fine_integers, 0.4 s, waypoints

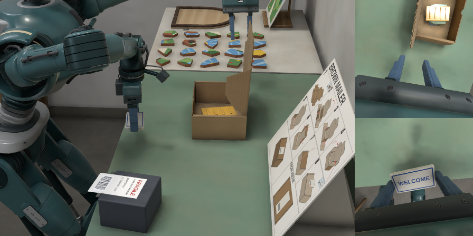R 310 -128 78, 0 0 -100, 14 -99 0, 89. L 596 223 194, 6 -34 -94, -100 -2 -5, 40. Base. Camera 564 -1488 814, -9 88 -47, 100 9 -1
31035,-12831,7833,-31331,-2144,-66,8931,59555,22314,19430,20642,-20387,4221,4022,0,0,0

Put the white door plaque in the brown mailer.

31477,-12484,10014,-31332,-2246,-121,7800,59554,22300,19437,20645,-20390,4220,4022,20,28,-2
